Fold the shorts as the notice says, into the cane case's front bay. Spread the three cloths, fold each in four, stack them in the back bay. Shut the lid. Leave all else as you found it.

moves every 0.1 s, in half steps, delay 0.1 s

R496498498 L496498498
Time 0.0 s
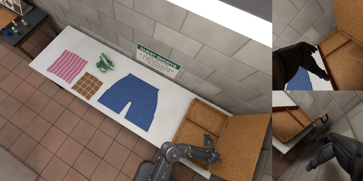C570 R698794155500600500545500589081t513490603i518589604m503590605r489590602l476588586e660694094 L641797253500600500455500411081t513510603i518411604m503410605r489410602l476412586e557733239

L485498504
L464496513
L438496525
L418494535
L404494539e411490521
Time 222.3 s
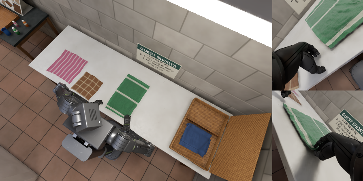C570 R486891313500597526501474597020t512526604i519559606m503558605r489560603l475561593e531808242 L416888347494599492447490416043t512489605i518433605m504433606r490432602l476431592e353794357

R498498495t501489500i497512499m500511500r500506499l502506499
R497496496t500498500i497508499m500508500
R497496496i498503499
R497496496
R497496496t500501500i499498500m501500500
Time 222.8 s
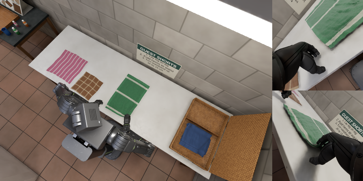C570 R486890313500597526501474597050t513510605i517574604m503572605r489568602l477570592e532807241 L416888347494599492447490416043t512489605i518433605m504433606r490432602l476431592e353794357

R497496496i499497501m501499501
R498496495i500496501m502498501
Ri500495501m502498501
R498496495i500495500m502498500
R500486491i499495500
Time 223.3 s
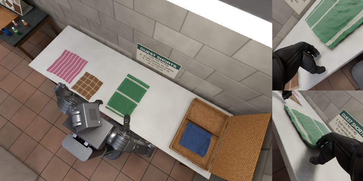C570 R485890312500597526501474597047t513511604i518571605m503569606r489568602l477570592e532807241 L416888347494599492447490416043t512489605i518433605m504433606r490432602l476431592e353794357

R500474487m501499500
R501466485i499496500
R500466487
R500476491
Rm500502500
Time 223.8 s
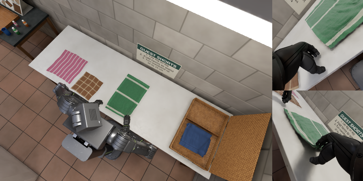C570 R485884310500597526501474597044t513511604i518568605m504566606r489568602l477570592e534805238 L416888346494599492447490416043t512489605i518433605m504433606r490432602l476431592e353794357

R499496497m500502499
hold
Rm501503500
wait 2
R501504494493502501500
R502510487487502500500m500503500
R503516481478504500500
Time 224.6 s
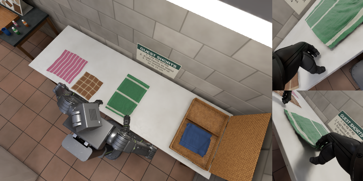C570 R486884309500597524501476597044t513511604i518568605m504567605r489568602l477570592e535804238 L416888346494599492447490416043t512489605i518433605m504433606r490432602l476431592e353794357

R504522475470506501500e511498519
R504524473468508502500i499497500e511498523
R506524474468508502500
R504520478472506502500
R502514483478504500500i499497499m501502501
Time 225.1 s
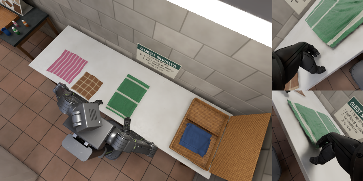C570 R487889303500600503506497600045t513511604i518568606m503568605r489568602l477570592e536804241 L416888347494599492447490416043t512489605i518433605m504433606r490432602l476431592e353795357

R501508489
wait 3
Ri499499500m501500500
hold
hold
R500500500
Ri499500501m501499500
hold
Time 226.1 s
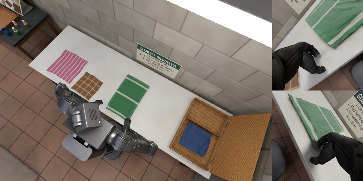C570 R487890302500600495507505600044t513511604i517566605m503569606r489568602l477570592e537804243 L416888347494599492447490416043t512489605i518433605m504433606r490432602l476431592e353795357

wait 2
Ri500501500m500499499
Rt500498500i500504500m500495498r500499500
Rt500492501i498511501m500484490r500489497l500496500
Rt500484500i496518499m501473476r501470481l503478494
Rt500482499i496518498m502473465r502468464l505465478
Rt500487498i497512497m501486470r503479462l504470463
Rm501495482r502495475l503486466
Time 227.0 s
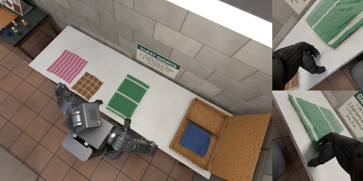C570 R487890302500600495507505600054t513496605i514583605m504542581r490540583l479546585e537804243 L416888347494599492447490416043t512489605i518433605m504433606r490432602l476431592e353795357

Rr500499491l501498483
Rm500499497r500500495l501500495
Rl501501497
Rr500500498 Lt500503501i499496501m500504498r500501500
Rr500500499l500500499 Lt500509501i498489501m500518490r500511497l501505500
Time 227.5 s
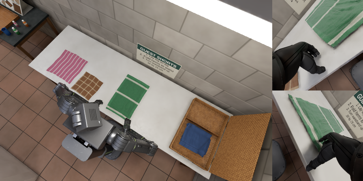C570 R487890302500600495507505600061t513490603i513589604m505537563r492534557l482532552e537804243 L416888347494599492447490416043t512489605i518433605m504433606r490432602l476431592e353795357

Rl500500499 Lt500516500i496484500m501528474r501526483l504522494
Lt500518498i496484498m501525467r502532463l506535477
Li497490497m501513472r501521460l504529462
Lm501504485
Lm501502494r501500489l500501482
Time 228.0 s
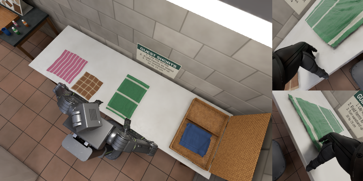C570 R487890302500600495507505600061t513490603i513589604m505536563r492534556l482533550e537804243 L416888347494599492447490416057t512508604i513413605m505463571r491466567l482466569e353795357

Lm500500496r500500496l500499494
Lr500500498
Lm500499497l501500498
hold
Ll500500499
hold
